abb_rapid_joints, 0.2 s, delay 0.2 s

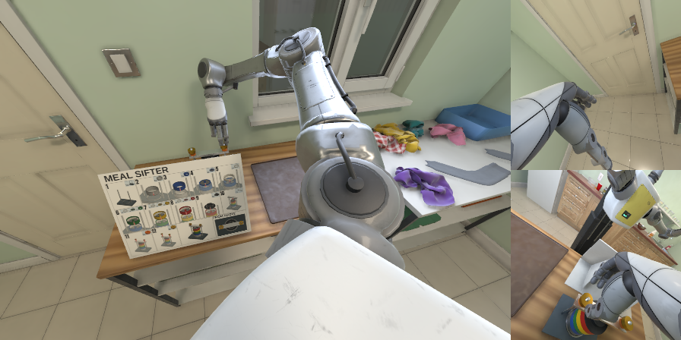R joints 91 76 -111 68 -38 97 40, 557 -428 237, 2 1 -100, -75 66 0, 40, tips 14 22 134, 26 79 136, 7 79 135, -11 43 71. L joints 14 81 20 132 80 -94 42, 490 449 372, 0 0 -100, -100 0 0, 104, tips 9 10 133, 25 -112 135, 6 -113 135, -11 -113 131. Torso joints 705. Base. Head -51 45. Camera 105 -64 626, 44 -55 -71, -78 -62 0
T_ROB_R: MoveAbsJ [90.5,75.5,-110.6,67.8,-38.5,97.1,39.8], vmax, fine, tool0;
T_ROB_R: g_MoveTo 40.4;
T_ROB_R: Set_thumb [13.9,22.3,134.4];
T_ROB_R: Set_index [25.7,78.8,135.6];
T_ROB_R: Set_middle [6.6,79.0,134.9];
T_ROB_R: Set_ring [-10.7,43.2,71.2];
T_ROB_L: MoveAbsJ [14.1,81.0,20.2,132.4,79.8,-94.1,42.3], vmax, fine, tool0;
T_ROB_L: g_MoveTo 103.7;
T_ROB_L: Set_thumb [8.8,9.9,133.1];
T_ROB_L: Set_index [24.9,-112.5,134.8];
T_ROB_L: Set_middle [6.5,-112.6,135.3];
T_ROB_L: Set_ring [-11.4,-113.3,131.3];
Set_torso [705.5];
Set_base [0.0,0.0,0.0];
Set_head [-51.5,45.1];

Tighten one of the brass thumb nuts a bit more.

T_ROB_R: MoveAbsJ [92.3,68.2,-110.0,64.4,-48.7,105.8,22.4], vmax, fine, tool0;
T_ROB_R: Set_thumb [14.0,22.4,134.5];
T_ROB_R: Set_index [25.7,79.4,135.3];
T_ROB_R: Set_middle [6.6,78.9,134.9];
T_ROB_R: Set_ring [-10.8,43.8,70.5];
T_ROB_L: MoveAbsJ [14.0,81.0,20.2,132.3,79.9,-94.1,42.3], vmax, fine, tool0;
Set_head [-51.3,45.0];
